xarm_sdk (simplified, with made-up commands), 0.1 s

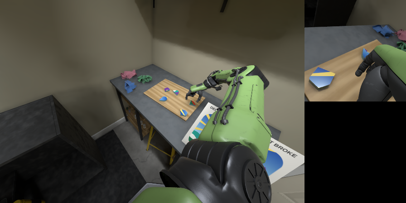R 339 -633 112, -4 11 -99, 85 53 2, 41, tips 14 8 124, 15 86 125, 6 44 74, -10 40 66. Base. Head -40 45. Camera 113 -57 639, 54 -45 -71, -64 -77 0
arm.set_servo_cartesian([339.3, -633.4, 111.9, 178.7, -6.7, 122.5])
arm.set_gripper_position(367)
arm.move_thumb(14.4, 8.3, 124.2)
arm.move_index(14.6, 85.7, 124.9)
arm.move_middle(6.5, 43.7, 74.4)
arm.move_ring(-9.7, 39.9, 65.8)
base.move(0.0, 0.0, 0.0)
head.move(-40.0, 45.0)

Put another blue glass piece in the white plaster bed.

arm.set_servo_cartesian([339.4, -634.1, 111.4, 178.7, -6.7, 122.4])
arm.set_gripper_position(370)
arm.move_thumb(14.6, 8.0, 124.2)
arm.move_index(14.6, 85.9, 124.9)
arm.move_middle(6.5, 43.8, 73.8)
arm.move_ring(-9.7, 39.8, 65.5)
base.move(0.1, 0.0, 0.0)
head.move(-39.8, 45.0)
